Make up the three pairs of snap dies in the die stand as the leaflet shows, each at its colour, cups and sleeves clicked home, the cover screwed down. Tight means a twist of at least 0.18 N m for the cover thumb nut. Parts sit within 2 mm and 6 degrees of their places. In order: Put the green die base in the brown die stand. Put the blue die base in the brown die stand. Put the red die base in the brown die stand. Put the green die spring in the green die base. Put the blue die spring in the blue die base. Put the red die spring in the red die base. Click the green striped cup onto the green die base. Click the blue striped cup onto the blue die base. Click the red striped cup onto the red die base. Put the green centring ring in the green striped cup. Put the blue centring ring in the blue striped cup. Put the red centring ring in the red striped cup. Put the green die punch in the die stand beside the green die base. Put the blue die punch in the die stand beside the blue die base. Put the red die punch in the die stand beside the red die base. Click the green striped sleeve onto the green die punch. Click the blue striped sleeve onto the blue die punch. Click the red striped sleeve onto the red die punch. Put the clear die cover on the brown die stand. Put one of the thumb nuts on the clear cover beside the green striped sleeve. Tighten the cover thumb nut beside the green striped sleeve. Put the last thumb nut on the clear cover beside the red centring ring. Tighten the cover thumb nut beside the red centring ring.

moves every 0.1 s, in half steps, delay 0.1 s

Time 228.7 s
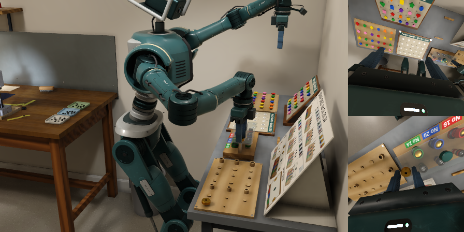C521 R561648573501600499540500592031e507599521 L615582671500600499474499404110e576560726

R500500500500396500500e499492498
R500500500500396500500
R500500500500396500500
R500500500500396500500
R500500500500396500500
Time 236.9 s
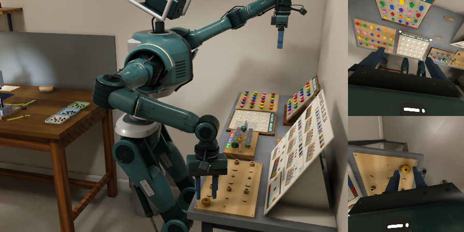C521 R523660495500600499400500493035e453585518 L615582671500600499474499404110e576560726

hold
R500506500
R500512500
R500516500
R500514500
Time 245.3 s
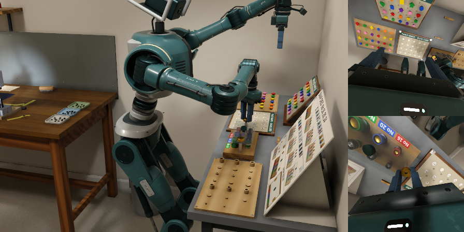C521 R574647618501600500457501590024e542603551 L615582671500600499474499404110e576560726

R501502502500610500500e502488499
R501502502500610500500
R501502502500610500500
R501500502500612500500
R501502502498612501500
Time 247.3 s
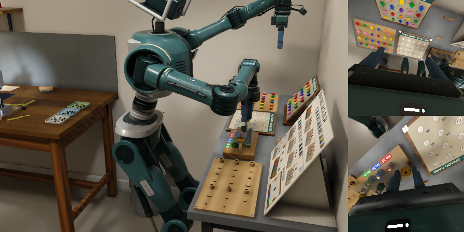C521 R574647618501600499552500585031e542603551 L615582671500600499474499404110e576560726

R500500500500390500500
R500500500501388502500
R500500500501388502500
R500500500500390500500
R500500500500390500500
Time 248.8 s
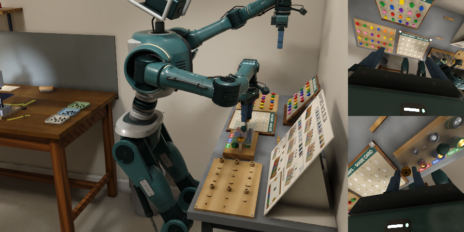C521 R574647618501600499447500415031e542596550 L615582671500600499474499404110e576560726

R500500500500388500500
R500500500500390500500
R500500500500390500500
R500500500500388500500
R500500500500404500493
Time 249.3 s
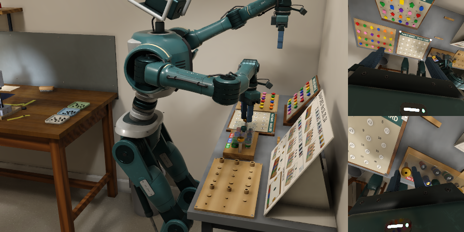C521 R574647619501600499546499411031e542594550 L615582671500600499474499404110e576560726

R500500500500478500500
R500500500500558500493
R500500500500598500500
R500500500500606500500e500498500
R500500500500604500493
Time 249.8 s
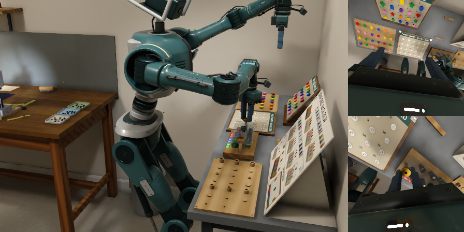C521 R574647619501600499545499411025e542594550 L615582671500600499474499404110e576560726

R500500500500604500500
R500500500500604500500
R500500500500604500500
R500500500500604500500
R500500500500604500500
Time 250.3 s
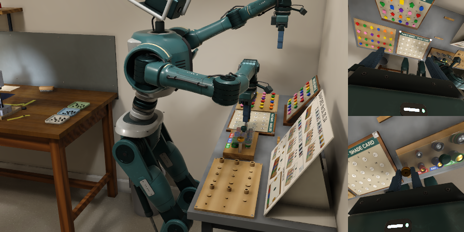C521 R574647618501600499451500413024e542595550 L615582671500600499474499404110e576560726

R500500500500604500500
R500500500500604500500
R500500500500604500500
R501500502500604500500
R501500502500604500500
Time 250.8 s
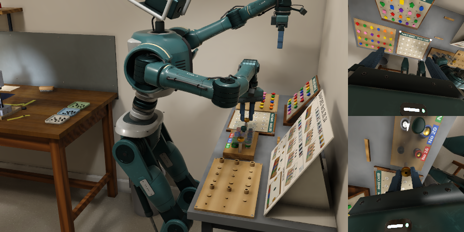C521 R574647618501600500402501482024e542597550 L615582671500600499474499404110e576560726

R501500502500604500500
R501500502500604500500
R501500502500604500500
R501500502500604500500
R501500502498604501500
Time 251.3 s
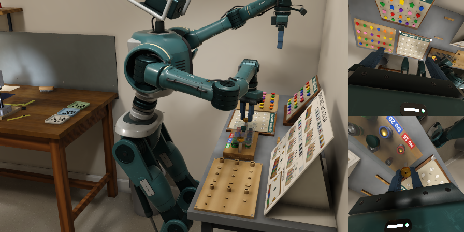C521 R574647618501600500437501578024e542599551 L615581671500600499474499404110e576560726

R501500502498604501500
R500500500499604498500
R502500499499604498500
R502500499500604500500
R500500500500606500500
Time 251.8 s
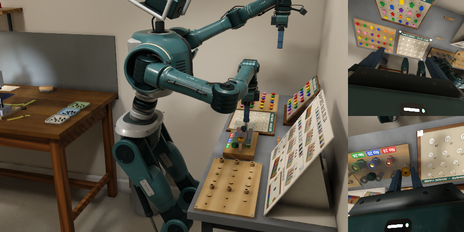C521 R574648618501600500529500596024e542602551 L615582671500600499474499404110e576560726

R500500500498604501500
R500500500498604501500
R500500500500604500500
R500500500500604500500
R500500500498596501500
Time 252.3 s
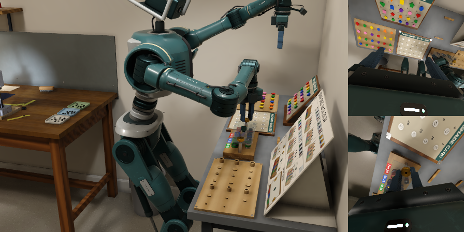C521 R574648619501600500596499528024e541605552 L615582671500600499474499404110e576560726

R500500500498560501500
R500500500500522500500
hold
hold
R500500500500456500514
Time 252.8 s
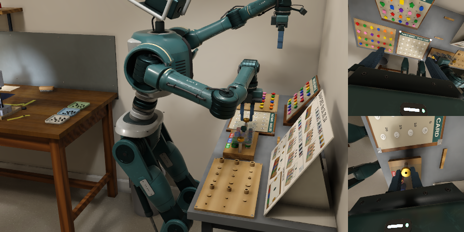C521 R574648619501600499598499482024e541607552 L615582671500600499474499404110e576560726

R500500500500412500507
R500500500500398500500
R500500500500398500500
R500500500500396500500
R500500500500396500500
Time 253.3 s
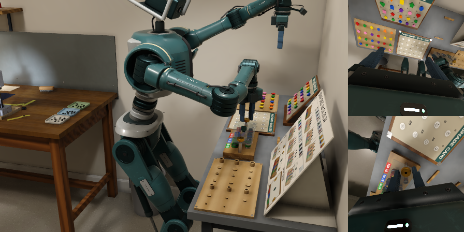C521 R574648619501600499591500542031e542604552 L615582671500600499474499404110e576560726

R500500500500396500500
R500500500501396502500
R500500500501396502500
R500500500500396500500
R500498500500396500500
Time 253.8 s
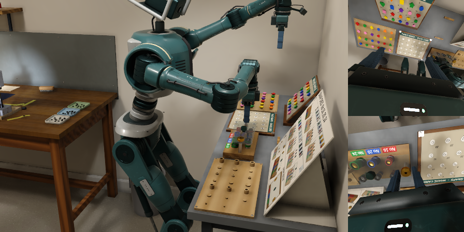C521 R574648619500600499507501600031e542601551 L615582671500600499474499404110e576560726

R500498500500396500500
R500500500500396500500
R500500500501396502500
R500500500501396502500
R500500500502396499500
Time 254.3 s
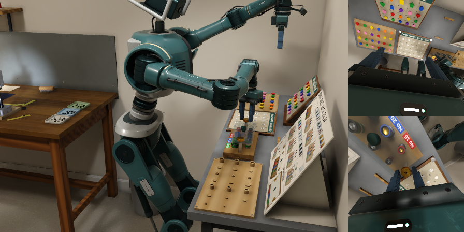C521 R574647619501600499421501561031e542598551 L615582671500600499474499404110e576560726

R500500500500396500500
R500500500500396500500
R500500500501396502500
R500500500501396502500
R502500499500396500500
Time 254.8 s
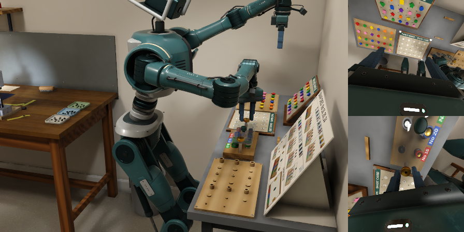C521 R574648619501600499405500469031e542596550 L615582671500600499474499404110e576560726

R500500500500396500500
R500500500500396500500
R500500500500396500500
R500500500500396500500
R500500500500396500500
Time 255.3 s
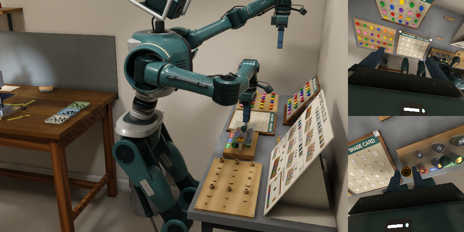C521 R574648619501600499473499404031e542595550 L615582671500600499474499404110e576560726

R500500500501396502500
R500500500501396502500
R500500500500396500500
R500500500500412500493
R500500500500484500500
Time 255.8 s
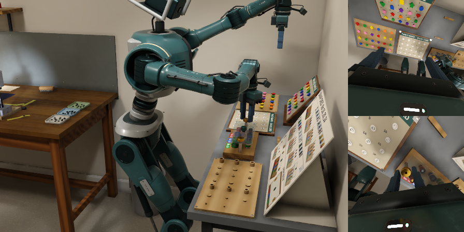C521 R574648619501600500565499424031e543593550 L615582671500600499474499404110e576560726

R500500500500560500493
R500500500499596498493
R500500500499604498500
R500500500500604500493
R500500500500604500500
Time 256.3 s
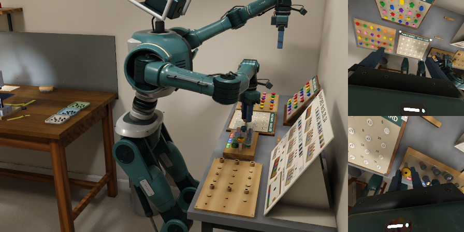C521 R574648618501600499527499404025e542594550 L615582671500600499474499404110e576560726

R500500500500604500500
R500500500500606500500
R500500500500604500500
R500500500500604500500
R500500500500604500500
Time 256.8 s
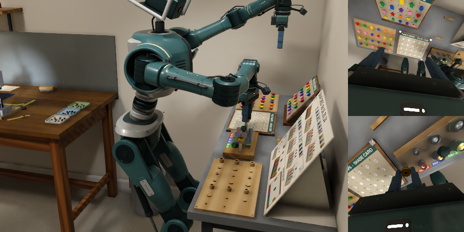C521 R574648618501600499435500424025e542596550 L615582671500600499474499404110e576560726

R500500500500604500500
R500500500500604500500
R501500502500604500500
R501500502500604500500
R501500502500604500500
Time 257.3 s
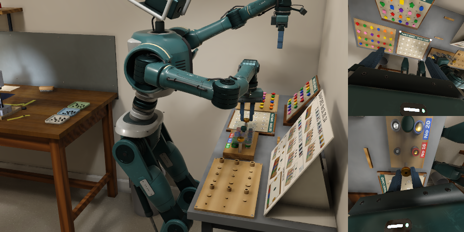C521 R574648618501600500401501512025e542598550 L615582671500600499474499404110e576560726

R501500502500604500500
R501500502500604500500
R501500502499604498500
R501500502499604498500
R501500502500604500500
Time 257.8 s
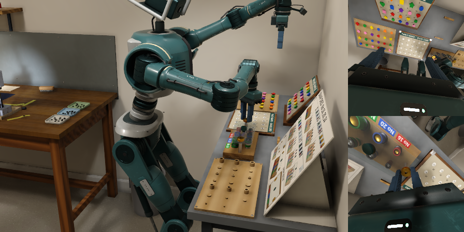C521 R574648618501600500454501589025e542600551 L615581671500600499474499404110e576560726

R500500500500604500500
R500500500500606500500
R500500500498604501500
R502500499498604501500
R500500500500604500500
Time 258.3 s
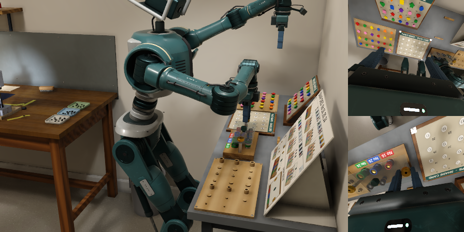C521 R574648618501600500548500588025e541603551 L615582671500600499474499404110e576560726

R500500500500604500500
R500500500498604501500
R500500500498604501500
R500500500500598500500
R500500500500560500500
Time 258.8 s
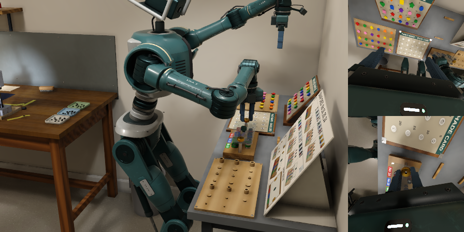C521 R574648619501600499600499509025e541607552 L615582671500600499474499404110e576560726

R500500500500522500500
hold
hold
R500500500500456500514
R500500500500412500506
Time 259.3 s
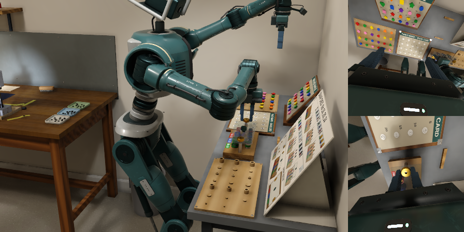C521 R574648619501600499598499482025e541608553 L615582671500600499474499404110e576560726

R500500500500396500500
R500500500500396500500
R500500500500396500500
R500500500500398500500
R500500500500396500500
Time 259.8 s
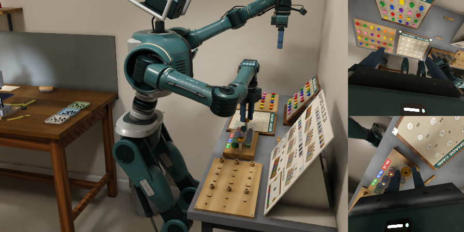C521 R574648619501600499575500566031e542604552 L615582671500600499474499404110e576560726

R500500500501396502500
R500500500501396502500
R500500500500396500500
R500500500500396500500
R500500500500396500500
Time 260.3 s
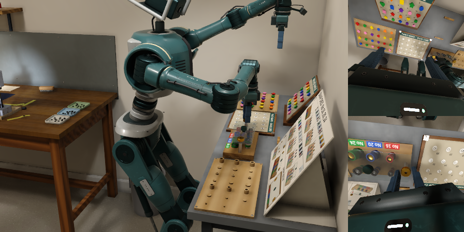C521 R574648618500600499497501600031e542601551 L615582671500600499474499404110e576560726

R500500500500396500500
R500500500500396500500
R500500500501396502500
R500498500501396502500
R500500500500396500500
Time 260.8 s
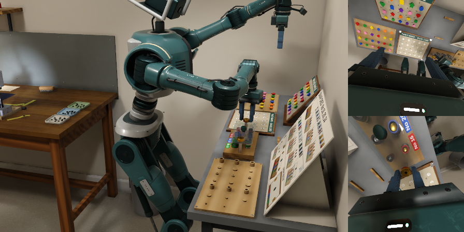C521 R574648619501600499411501545031e542599551 L615582671500600499474499404110e576560726

R500500500500396500500
R500500500501396502500
R500500500501396502500
R500500500502396499500
R500500500502396499500
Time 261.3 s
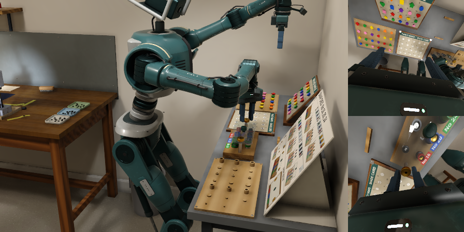C521 R574648619500600499413500451031e542596551 L615582671500600499474499404110e576560726

R500500500500396500500
R502500499498396501500
R500500500500398500500
R500500500501396502500
R500500500500396500500
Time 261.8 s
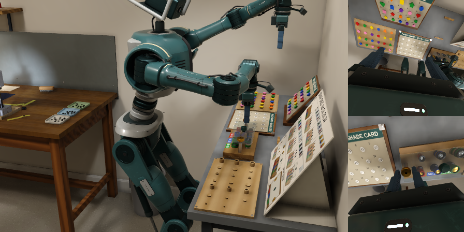C521 R574648619501600499491499400031e542595550 L615582671500600499474499404110e576560726

R500500500500396500500
R500500500500396500500
R500500500500412500493
R500500500500482500500
R500500500500560500493
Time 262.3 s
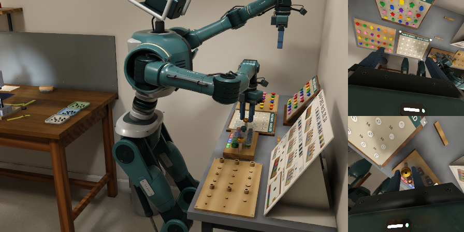C521 R574648619501600499570499429030e542593550 L615582671500600499474499404110e576560726

R500500500500598500500
R500500500500604500493
R500500500500604500500
R500500500500604500500
R500500500500604500500
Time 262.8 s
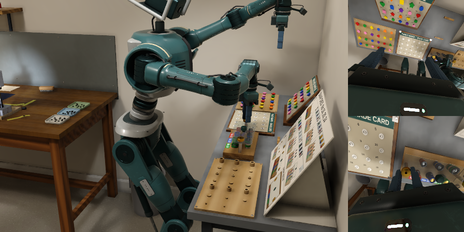C521 R574648618501600500507500400025e542595550 L615582671500600499474499404110e576560726

R500500500500606500500
R500500500500606500500e500500500
R500500500500604500500
R500500500500604500500
R500500500498604501500
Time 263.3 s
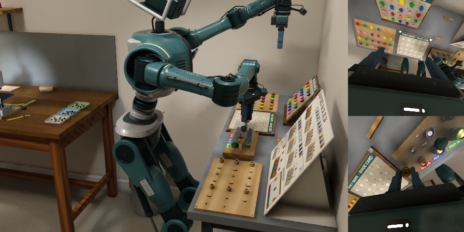C521 R574648618501600500421500439025e542596550 L615582671500600499474499404110e576560726

R501500502498604501500
R501500502500602500500
R501500502500604500500
R501500502500606500500
R501500502499604498500
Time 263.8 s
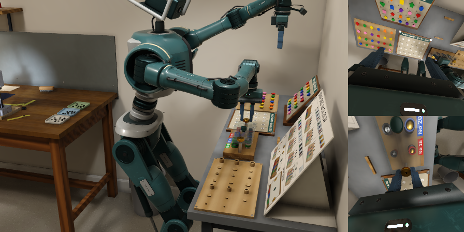C521 R574648618500600499405501531025e542598551 L615581671500600499474499404110e576560726

R501500502499604498500
R501500502499604498500
R501500502499602498500
R503500501499604498500
R503500501499604498500
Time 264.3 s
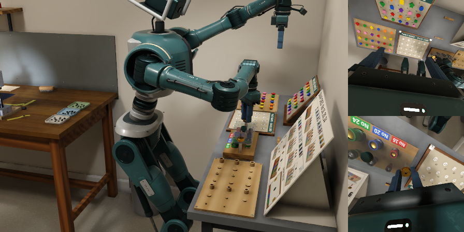C521 R574648618500600499472501596025e542600551 L615581671500600499474499404110e576560726

R503500501499604498500
R502500499499604498500
R502500499499604498500
R502500499500604500500
R502500499500604500500
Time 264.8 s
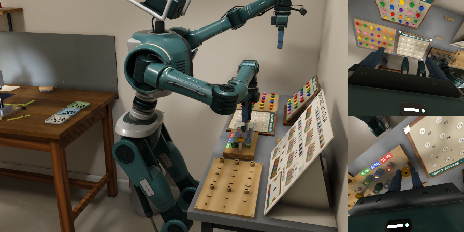C521 R574648619501600500564500577025e541603551 L615582671500600499474499404110e576560726

R502500499498604501500
R502500499498604501500
R500500500500598500500
R500500500500562500500
hold
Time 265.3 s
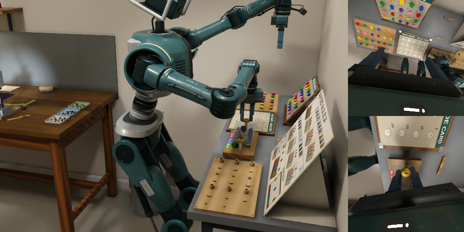C521 R574648619501600500600499491025e541607552 L615582671500600499474499404110e576560726

hold
hold
R500500500500456500515
R500500500500414500506
R500500500500398500500
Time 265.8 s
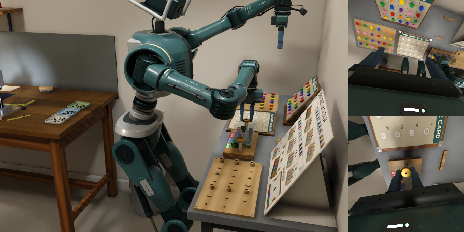C521 R574648619501600500600499495025e541607552 L615582671500600499474499404110e576560726

R500500500500396500500
R500500500500396500500
R500500500500396500500
R499500498500396500500
R500500500500396500500
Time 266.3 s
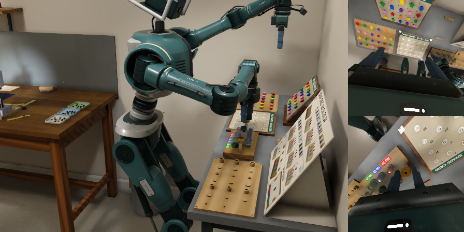C521 R574648619501600499561500579031e542603552 L615582671500600499474499404110e576560726

R500500500500396500500
R500500500500396500500
R500498500500396500500
R500500500501396502500
R500500500501396502500
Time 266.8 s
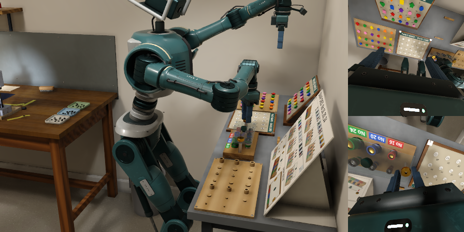C521 R574648618501600499468501595031e542600551 L615582671500600499474499404110e576560726

R502500499500396500500
R500500500500396500500
R500500500500396500500
R500500500500396500500
R500500500501396502500
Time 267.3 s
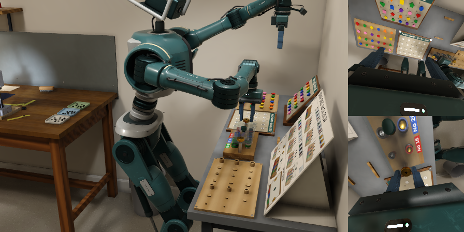C521 R574648618501600499407501536031e542598551 L615582671500600499474499404110e576560726

R500500500501396502500
R500500500500396500500
R500500500500396500500
R500500500500396500500
R500500500501396502500
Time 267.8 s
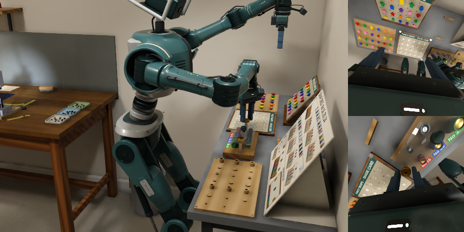C521 R574648618501600499424500435031e542596551 L615582671500600499474499404110e576560726

R500500500501396502500
R500500500500398500500
R500498500500396500500
R500498500500396500500
R500500500500396500500
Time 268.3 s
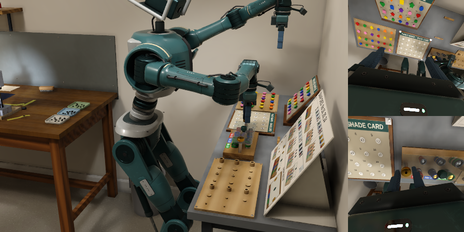C521 R574648619501600499511499401031e543594550 L615582671500600499474499404110e576560726

R500502500500396500500
R500500500500412500493
R500500500500486500500
R500500500500564500493
R500500500500604500493
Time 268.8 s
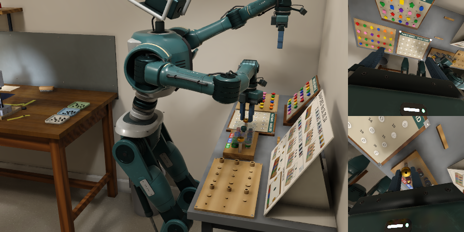C521 R574648619501600499572499431025e543593550 L615582671500600499474499404110e576560726

R500500500500610500500
R500500500500610500493
R500500500500610500500
R500500500500610500500
R500500500500610500500
